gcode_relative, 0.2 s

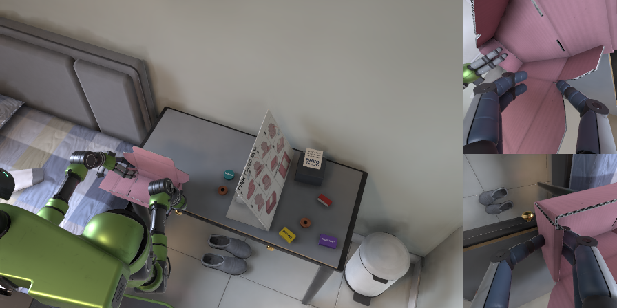R 528 -148 39, 30 24 -92, 19 93 30, 1, tips 0 1 137, 12 18 147, -12 20 148. L 619 58 102, 14 -76 -63, 78 47 -40, 47, tips 0 36 146, 12 -28 147, -12 -28 147. Base. Camera -199 -528 1633, 54 10 -84, 20 -98 1

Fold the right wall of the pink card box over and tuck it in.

T1 G91 G1 X0.0 Y0.0 Z0.0 A0.0 B0.0 C0.0 S0.0
T1 M100 (index) 0.0 1.3 0.9
T1 M100 (middle) 0.0 1.2 0.4
T2 G91 G1 X-9.5 Y-25.9 Z7.9 A-3.6 B9.5 C5.6 S39.1
